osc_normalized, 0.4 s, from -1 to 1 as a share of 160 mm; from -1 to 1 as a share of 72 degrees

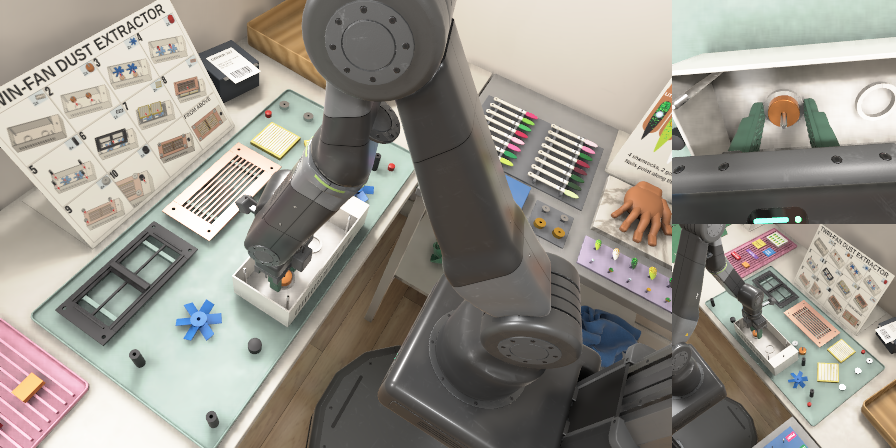R 420 32 30, 0 0 -100, 0 -100 0, 40. Base. Camera 205 380 790, 21 -54 -82, -85 -51 12

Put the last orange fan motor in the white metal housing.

[-0.001, -0.002, 0.382, 0.000, 0.000, -0.007, 0.12, 0.000, 0.000, 0.000]
